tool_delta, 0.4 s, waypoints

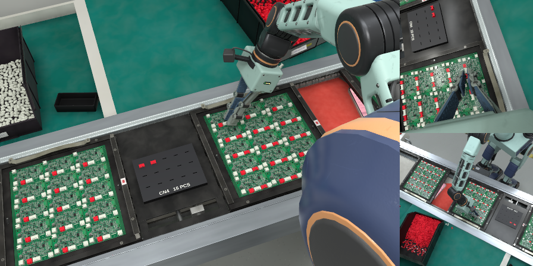R 33 841 719, -40 91 -13, -31 0 95, 8. Base. Camera 898, -4 78 62, 100 6 0

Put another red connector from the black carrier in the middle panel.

R500500499500500500515
